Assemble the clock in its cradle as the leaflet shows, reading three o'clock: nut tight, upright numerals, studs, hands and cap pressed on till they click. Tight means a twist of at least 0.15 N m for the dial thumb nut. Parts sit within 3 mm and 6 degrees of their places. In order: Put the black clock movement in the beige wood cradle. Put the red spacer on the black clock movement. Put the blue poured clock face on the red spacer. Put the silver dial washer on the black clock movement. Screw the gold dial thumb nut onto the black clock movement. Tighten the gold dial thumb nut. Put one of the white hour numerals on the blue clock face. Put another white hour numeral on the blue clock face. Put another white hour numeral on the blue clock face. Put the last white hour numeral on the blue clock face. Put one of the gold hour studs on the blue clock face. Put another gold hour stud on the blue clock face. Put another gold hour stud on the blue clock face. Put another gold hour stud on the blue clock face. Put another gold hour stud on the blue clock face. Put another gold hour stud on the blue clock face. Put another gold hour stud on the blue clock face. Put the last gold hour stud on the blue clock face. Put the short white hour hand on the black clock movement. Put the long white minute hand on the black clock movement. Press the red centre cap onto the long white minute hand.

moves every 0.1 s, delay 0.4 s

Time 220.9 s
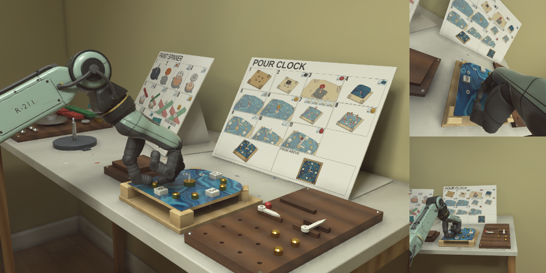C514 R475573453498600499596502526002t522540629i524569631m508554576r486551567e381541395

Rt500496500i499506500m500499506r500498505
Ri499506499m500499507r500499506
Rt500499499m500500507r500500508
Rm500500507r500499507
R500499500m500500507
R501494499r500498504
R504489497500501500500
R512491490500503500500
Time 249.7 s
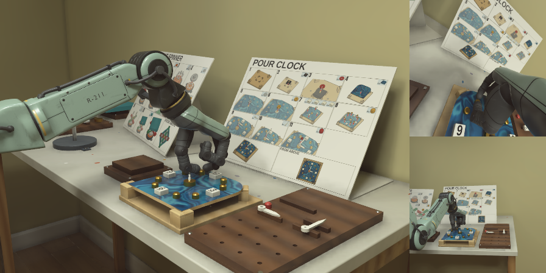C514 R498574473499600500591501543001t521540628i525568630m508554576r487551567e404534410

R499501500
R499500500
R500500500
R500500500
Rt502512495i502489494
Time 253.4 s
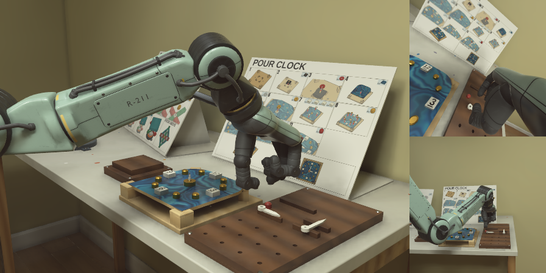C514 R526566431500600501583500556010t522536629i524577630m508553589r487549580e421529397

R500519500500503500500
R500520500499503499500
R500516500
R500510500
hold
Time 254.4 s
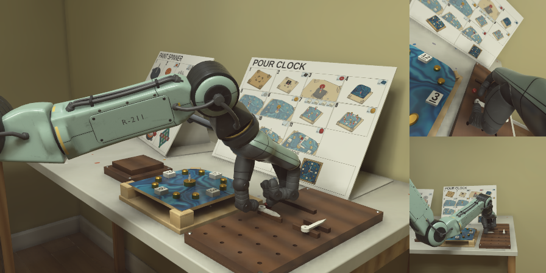C514 R526576431500600500585500552010t522536629i524577630m508553589r487549580e419530397

hold
Rt500503500i500495500
Ri501495500
Rt500501500i501495500
Rt500502500i501495500
Rt500504500i500495500
Rt500500499i500499500
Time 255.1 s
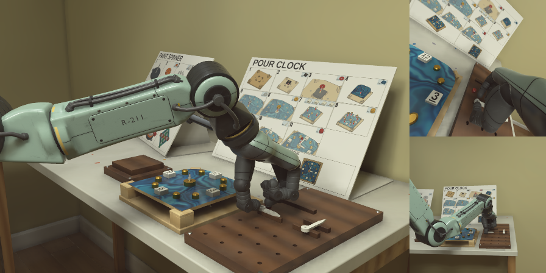C514 R526576431500600500585500552003t522540629i524572630m508553589r487549580e418530397

R499500500t500502498i500498498m500500499r500500499
Rt501505497i501496497m500499496r500500496
Rt501506497i501495497
Rt501507497m500500496r500500496
R500496500m500500496r500500497
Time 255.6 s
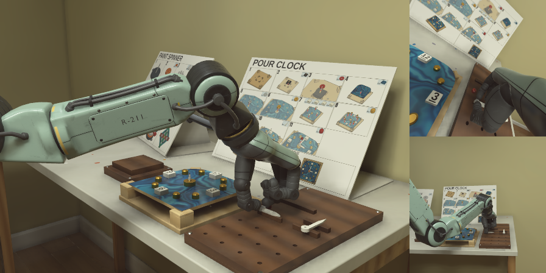C514 R526576431500600500585500552000t522541629i525567631m508553589r487549580e418530397

R499491501m500500496r500500497
R494489505i501494497m500500496r500501497
R486490511
R474490520m500500496r500501497
R464491527
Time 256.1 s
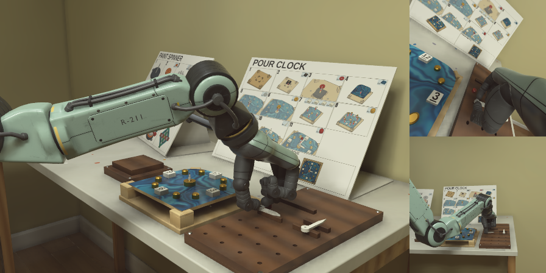C514 R525575431500600500585500552000t522541629i525567630m508552583r487549574e418530397

R458492531500499501500i501495498m500501497r500501497
R457492532
R459492531i501494497m500502498r500501498
R463493528r500501499
R472496521
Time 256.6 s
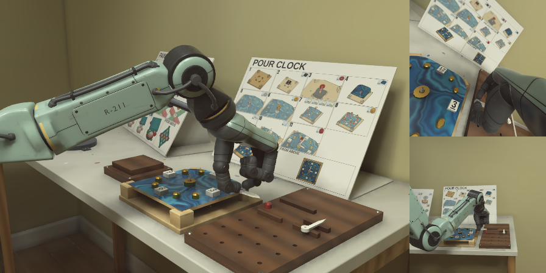C514 R515570439501600500585499552000t522541629i525567630m508552578r487550570e411534399

R483498514
R492500506
R498500502
hold
hold
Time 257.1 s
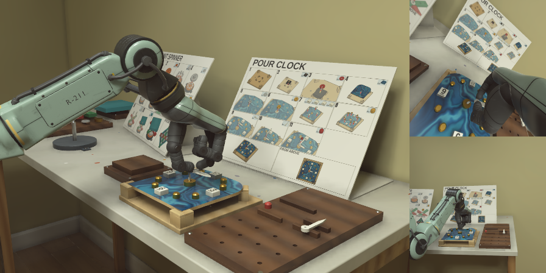C514 R493566455500600500585500553001t522541629i525567631m508554575r487551567e397538401

R500505499501501500500
R500508499500503500500
R500506499
Rt502505498i501496498
Rt501503499i500497499m500499502r500500501
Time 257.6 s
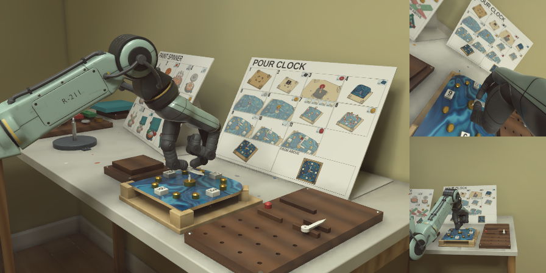C514 R492566456500600500585500553001t522541629i525567631m508554575r487551567e396538401

R500500500m500499503r500499503
Rt501504499i501496498m500499503
R500502500t501505498m500500501r500500501
R500504500i501495497m500500499r500500499
R500504500r500501498
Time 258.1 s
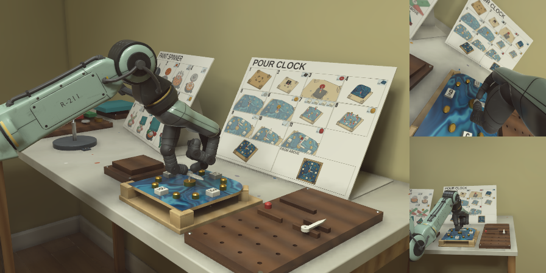C514 R492568456500600500586500551001t522541629i524567631m508554577r487551568e396538401

R500504500
R500504500i501495498m500501499
R500504500t501506497
R500506500t501508497i501494498
R500507500500500500500i501493497m500500499
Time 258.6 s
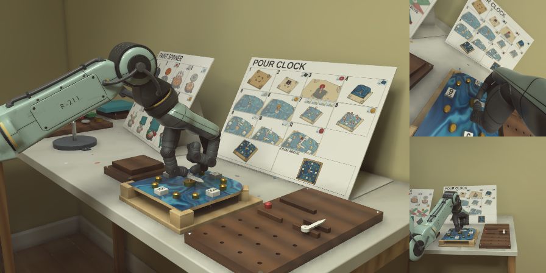C514 R492569456500600500586500551000t522541629i525567631m508553577r487551568e395538401

Rt501509496i501492496
R499503499t502510496r500500499
Rt502511495i502491495
Ri502490495
hold
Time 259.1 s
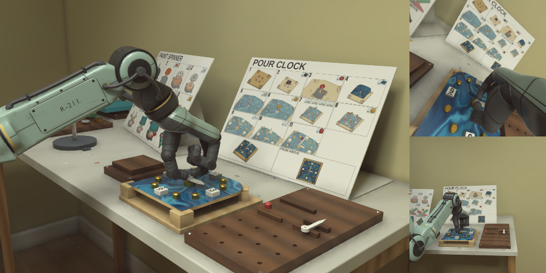C514 R493571456500600500586500551001t522541629i525567631m508554576r487552568e395538401

hold
hold
R499503500500503500500
R499503500500505500500
hold
R500503500500501501500
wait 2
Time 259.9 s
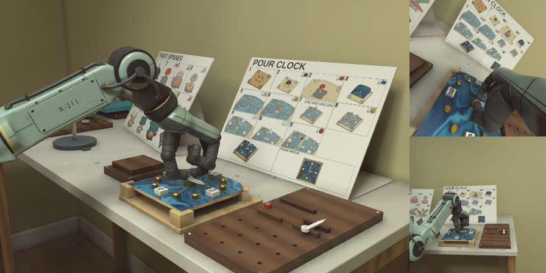C514 R492571456501600500588499548001t522541629i525567631m508554576r487552567e395539401

R499503499500503500500
R499503499500505500500
hold
hold
hold
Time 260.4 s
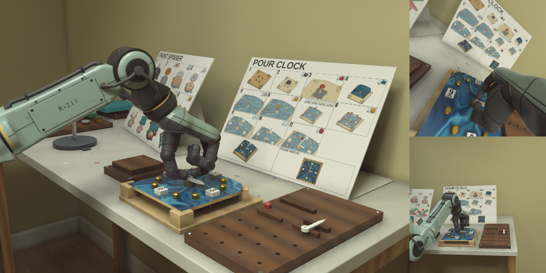C514 R492571456500600501589500546001t521541629i525567631m508554576r487552567e394539401

R500506500
R500509500
R499511499
R499514499
R500515500
R499515499
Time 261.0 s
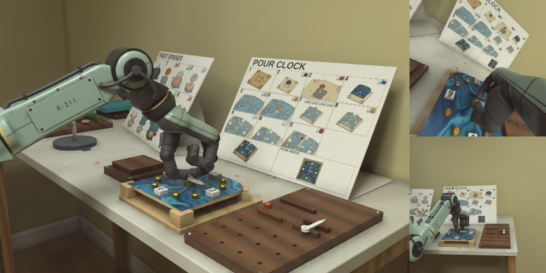C514 R492571456500600501590499543001t521541629i525567630m508554576r487552567e394539401

hold
R499513499
R499509499
R499504499
R499501499
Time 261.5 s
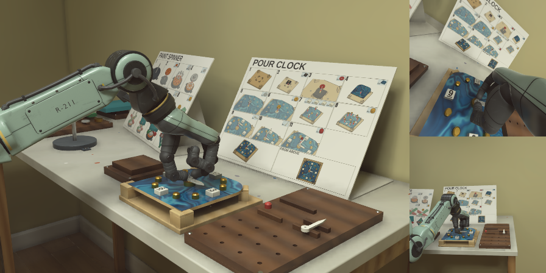C514 R493571456501600501590498543001t522540628i525567629m508554576r487552567e394539401

R499499499
R499499500499500500500
hold
hold
Rt501508496i501492496
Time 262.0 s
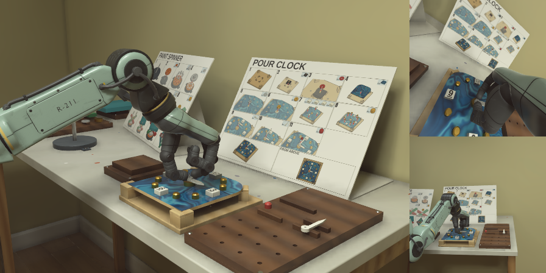C514 R492571456500600501590500543001t522541629i525567631m508554576r487552567e394539401

Rt500503499i500497499
Rt500499500i500501500
hold
R500500499t500498500i500501500
Rt500498500i500502500
Rt500496500i500504500
Rt500494500i499508500m500499504r500499504
Rt501496500m500499507r500499506
Rt501499500m500500507r500499506
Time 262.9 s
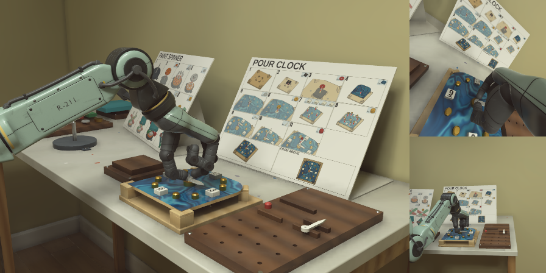C514 R492571456500600500590500543002t521540629i525568631m508554576r487552567e394539401

R500499500m500500507r500499506
R501494499500501500500m500500506r500499506
R504489496500502500500t500501500m500499505r500498505
R512491489500506500500r500499503
R520495481500512500500m500500502
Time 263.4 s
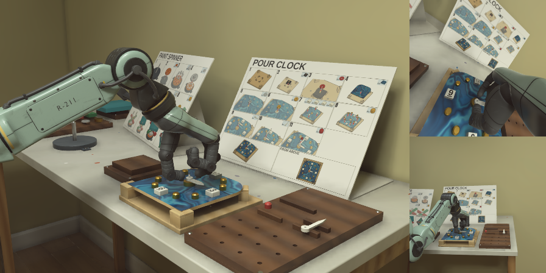C514 R492571456500600500590500543010t522535629i524576631m508553583r487550573e394539401

R524498477500516500500
R525499476500517500500
R523499478500518500500
R522499480500519500500
R521499481499519499500
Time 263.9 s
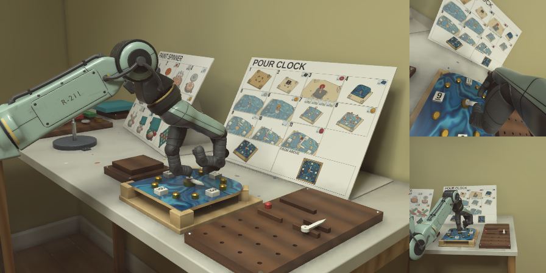C514 R499567450500600500595500530009t522536629i524577631m508552589r487548579e399538401

R519499481499518499500
R519499482499518500500
R519500482499518500500
R519499482500519499500
R519499482500519499500
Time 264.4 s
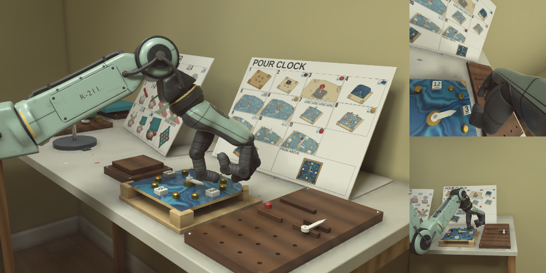C514 R511567438500600501600500496009t522536629i524577631m508553590r487549579e406535403

R519499482499518500500
R520499482499518500500
R521499480499518500500
R522499479499518500500
R524499476500518500500
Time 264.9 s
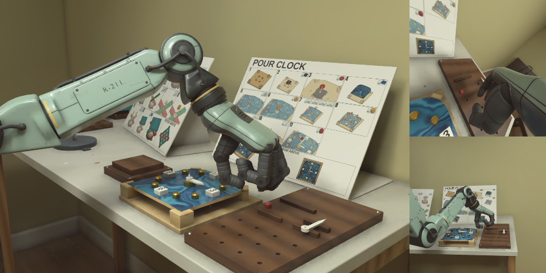C514 R522566428500600501592500461009t522536629i524577631m508553590r487549579e416531406

R525499476500517499500
R522499479499513499500
R516499485499508500500
R508499492500504500500
hold
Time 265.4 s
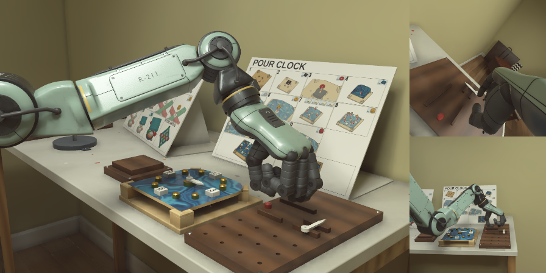C514 R534566416500600501573501432009t522536629i524577631m508553590r487549579e430522407

hold
hold
R500506501
R501513500
R500519500
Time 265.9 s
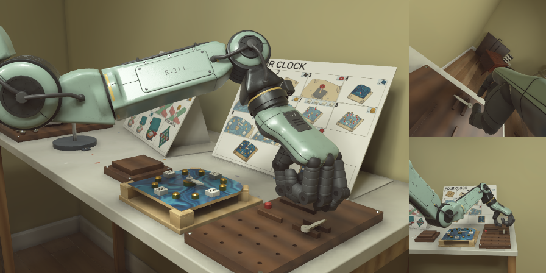C514 R540566410500600500565501424009t522536629i524577631m508553590r487549579e434519407

R500520500
R500516500
R500510500
hold
hold
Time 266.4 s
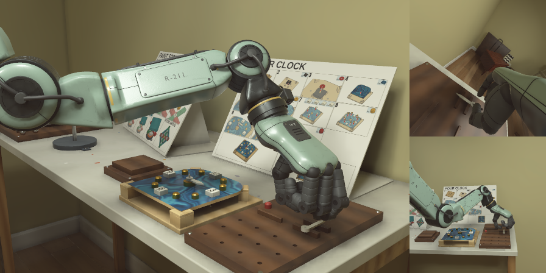C514 R540572410500600500566500425009t522536629i524577631m508553590r487549579e434519407

R500500500
hold
Rt500501500i500498500
Rt500504500i501494500
hold
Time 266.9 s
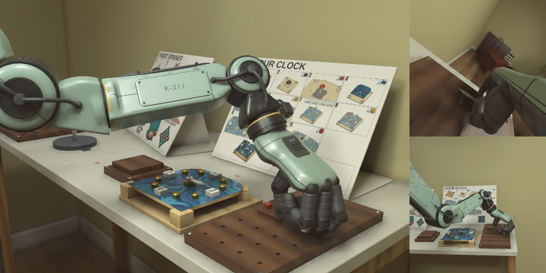C514 R540576410500600500566500425009t522536629i524577631m508553590r487549579e434519407

Ri501494500
Rt500502500i500494500
Ri500494500
Rt500503500i501494500
Rt500501498i500498498
Rt501503497i501497496m500500498r500500498
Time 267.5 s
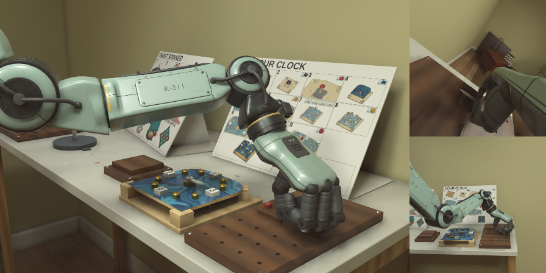C514 R540576410500600500566500425002t522540629i525570631m508553590r487549579e434519407

Rt501506496i501495495m500499496r500500496
R500499500i501495497
R500495500i501494497m500500496r500500496
R499492501m500500496r500500497
R494490506m500500496r500500497
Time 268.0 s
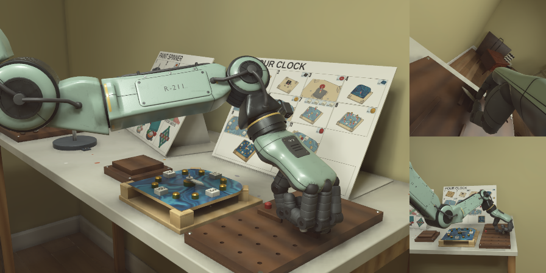C514 R540576410500600500566500425001t523540629i525567630m508553588r487549577e434519407

R487491512m500500496r500501497
R476492522
R467494531m500500496r500501497
R462495535
R460495537m500501497r500501497
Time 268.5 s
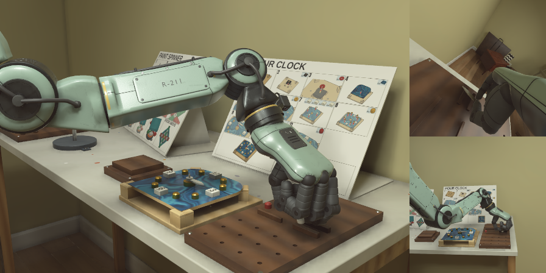C514 R537572413500600500566500425001t523540629i525567631m508552581r487549572e432521408

R460495537
R460495537500501501500
R460495538
R460495538
R461495536
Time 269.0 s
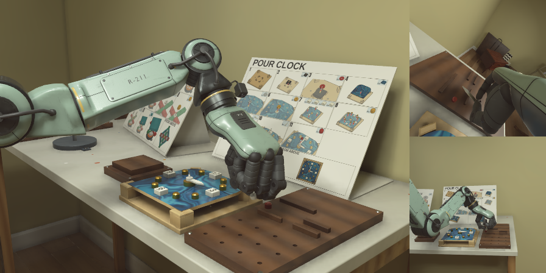C514 R517569432501600500566499424001t523540629i525567631m508553577r487551568e418528413

R465496533
R474498525
R483500516
R492500508
R497500502
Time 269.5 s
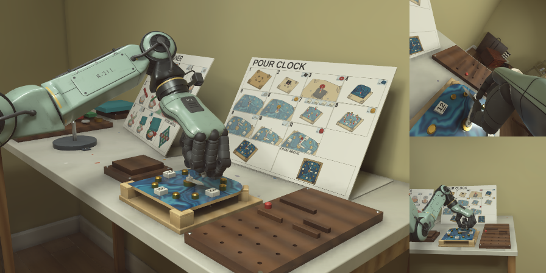C514 R496566451501600500565499424001t523540629i525567631m508553576r487551568e408531419

hold
hold
R501500500500493500500
R502501499500486500500
R501501498500484500500
R500502499500485500500
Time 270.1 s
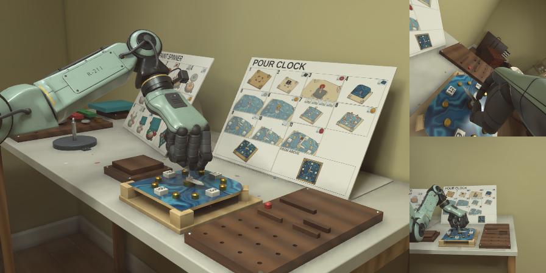C514 R491566456500600500565500424001t523540629i525567631m508553576r487551568e406531420

R500504500500491500500
R500507500
R501505500
hold
hold
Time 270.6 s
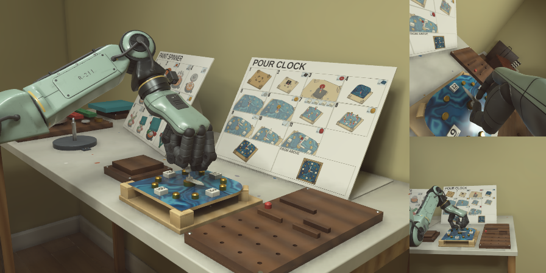C514 R491566455500600500581500442001t523540629i525567631m508553576r487551568e402534415

hold
R500501500t500509496i501491496r500501500
R500504500t501510496i502491496m500501499
R500505500t501511495i502490495
R499504500
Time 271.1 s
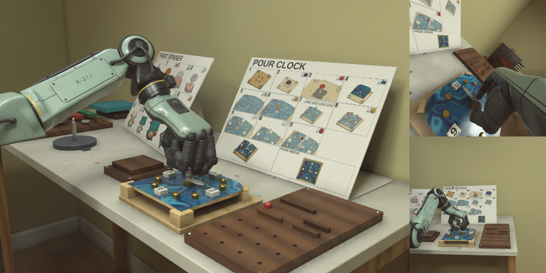C514 R492568455500600500582500442001t523540629i525567631m508553576r487551568e402534415

R499503501i502491495
hold
Rt500507498
hold
hold
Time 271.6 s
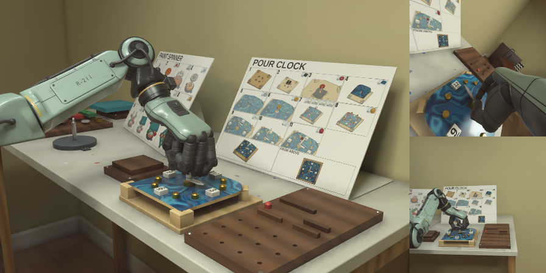C514 R492569455500600500581500442000t523544627i525565630m508554576r487552568e402534415

hold
hold
R500504501500495500500
R500504501500491500500
R500503501500493500500
hold
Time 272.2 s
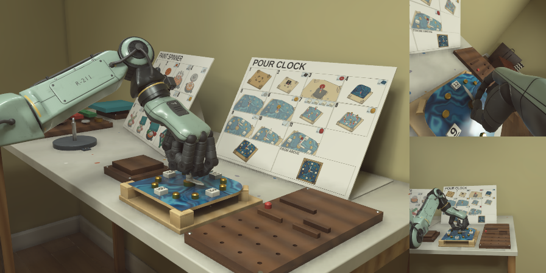C514 R492569455500600500581500442000t523545627i527565631m508554576r487552568e402534415

hold
R499506501
R499508501
R499510501
R499512501
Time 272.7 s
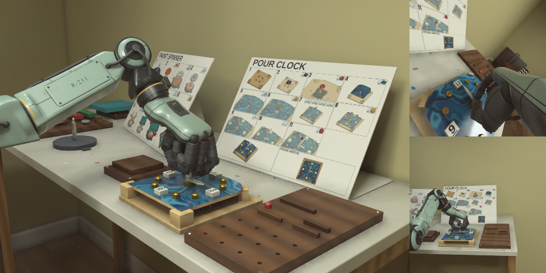C514 R492569455501600500586500449000t523545627i527565631m508554576r487552568e400535413

R499514501
R499515501
R499514501
R499512501
R499508501
